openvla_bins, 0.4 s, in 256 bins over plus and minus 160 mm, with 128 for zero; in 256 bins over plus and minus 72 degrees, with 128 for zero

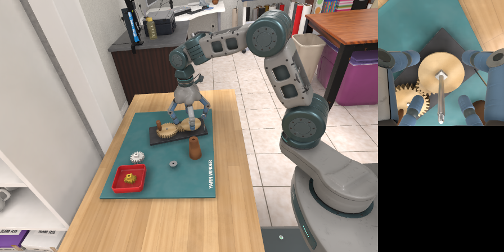R 5 -33 902, 10 77 63, 15 61 -78, 94, tips 0 -56 157, 56 0 157, 0 56 157, -56 0 157. Base. Camera 607, -10 -78 -62

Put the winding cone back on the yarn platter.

124 100 103 128 127 128 144 128 133 128 123 128 128 128 123 128 133 128 128 128 128 128
